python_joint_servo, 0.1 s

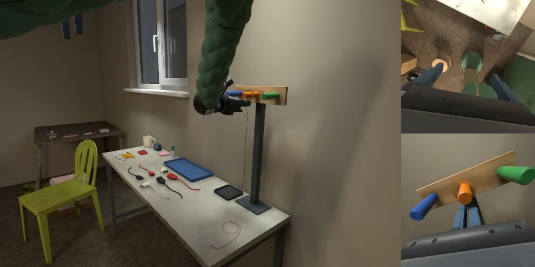R joints 121 18 -142 96 -163 67 139, 1017 -123 487, 98 -17 -6, -18 -98 -13, 8. L joints -16 133 52 123 139 -88 58, 502 210 723, 0 0 -100, 0 -100 0, 110. Torso joints 791. Camera 251 -611 570, 70 68 -23, 70 -72 0
right.servo_j([2.110, 0.320, -2.472, 1.684, -2.848, 1.165, 2.419])
right.gripper.move(0.008)
left.servo_j([-0.286, 2.321, 0.905, 2.146, 2.419, -1.529, 1.014])
left.gripper.move(0.110)
torso.move(0.791)

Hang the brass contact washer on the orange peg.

right.servo_j([2.111, 0.322, -2.473, 1.684, -2.849, 1.164, 2.419])
right.gripper.move(0.000)
left.servo_j([-0.287, 2.322, 0.905, 2.145, 2.419, -1.528, 1.014])
